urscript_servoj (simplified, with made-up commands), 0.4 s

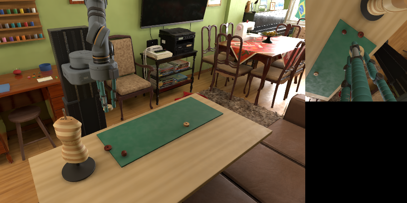R joints -32 56 21 107 -16 60 -29, 508 -53 1089, 1 -1 -100, -18 -98 0, 35. Torso joints 865. Base. Camera 1221 -324 1526, -71 51 -49, 58 81 -1
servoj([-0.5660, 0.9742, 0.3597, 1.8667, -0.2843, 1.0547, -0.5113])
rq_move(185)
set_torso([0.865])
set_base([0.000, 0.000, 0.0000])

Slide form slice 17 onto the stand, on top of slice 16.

servoj([-0.2995, 0.9056, 0.2889, 1.6986, -0.3839, 1.3485, -1.2914])
rq_move(204)
